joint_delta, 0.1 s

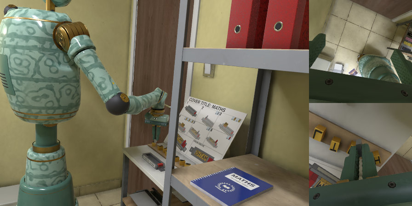R joints 19 36 -23 90 75 -110 24, 423 -336 77, 5 2 -100, -51 86 0, 7. L joints 33 119 -18 134 -94 73 12, 332 391 466, 43 -3 -90, -4 -100 2, 110. Torso joints 508. Base. Camera -382 -1202 481, 66 73 -19, 75 -66 7

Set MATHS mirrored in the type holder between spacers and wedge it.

R419528556573488521617493 L500501502499502502498500 T499 B500500500
